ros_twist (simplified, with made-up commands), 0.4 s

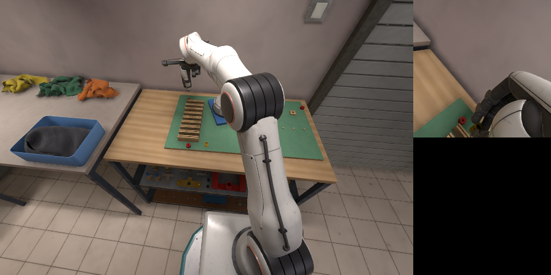R 777 337 941, 3 0 -100, 95 30 3, 7, tips 21 52 176, 34 82 178, 9 79 177, -14 61 80, -31 60 72. Base. Head 5 52. Camera 17 165 1466, 62 6 -78, 9 -100 0

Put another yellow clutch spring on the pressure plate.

twist: {linear: {x: 0.027, y: -0.210, z: 0.001}, angular: {x: 0.01, y: -0.01, z: -0.41}}
gripper: {position: 0.000}
thumb: {thumb_x: 0.000, thumb_y: 0.000, thumb_z: 0.000}
index: {index_x: 0.000, index_y: 0.000, index_z: 0.000}
middle: {middle_x: 0.000, middle_y: 0.000, middle_z: 0.000}
ring: {ring_x: 0.000, ring_y: 0.000, ring_z: 0.000}
little: {little_x: 0.000, little_y: 0.000, little_z: 0.000}
cmd_vel: {linear: {x: 0.000, y: 0.000}, angular: {z: 0.000}}
head: {pan: 0.00, tilt: 0.00}
